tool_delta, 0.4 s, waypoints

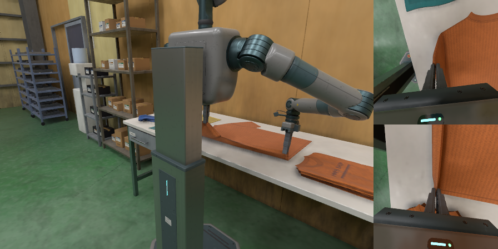R 539 503 1110, -11 99 -12, 70 16 70, 5. L 124 419 1417, -5 100 -5, 71 7 70, 5. Base. Camera 1356, 0 30 96, 100 1 0

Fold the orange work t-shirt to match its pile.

R500516485510500500495 L500554452504500500501 B500500500
